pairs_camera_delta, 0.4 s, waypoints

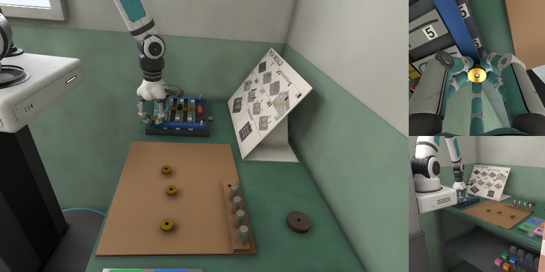R -178 -63 861, -7 82 56, -96 10 -27, 30, tips 0 -23 146, 21 -7 147, 13 18 147, -13 18 147, -22 -7 147. Base. Camera 502, 8 -82 -56

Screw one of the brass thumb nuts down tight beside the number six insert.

position x=-1 y=+0 z=+0 rotation rx=-2.2 ry=+22.2 rz=+15.3 grip=-20 thumb thumb_x=+0 thumb_y=+12 thumb_z=-6 index index_x=-18 index_y=+6 index_z=-10 middle middle_x=-11 middle_y=-16 middle_z=-10 ring ring_x=+11 ring_y=-15 ring_z=-10 little little_x=+19 little_y=+6 little_z=-10 | base forward=-1 left=+0 turn_left=+0.0
